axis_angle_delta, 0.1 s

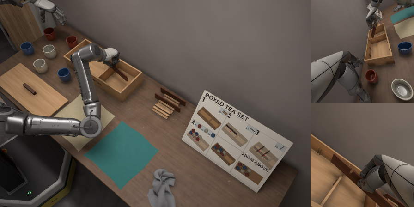R 681 -240 152, 6 0 -100, 98 18 6, 0, tips 17 42 133, 22 58 135, 8 56 134, -11 46 60. L 601 216 204, 0 0 -100, -66 75 0, 104, tips 9 10 133, 25 -112 135, 6 -113 135, -11 -113 131. Base. Camera 181 -1182 1300, 36 43 -83, 75 -66 -2

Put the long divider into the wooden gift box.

right position: -0.6 3.6 -0.1; rotation: 0.64 0.44 0.63 0.2; thumb: 0.1 3.6 -1.9; index: 0.0 -2.0 -1.0; middle: -0.2 -1.5 -0.9; ring: 0.0 0.0 0.0
left position: -0.1 0.4 -0.2; rotation: 0.22 -0.02 -0.97 0.8
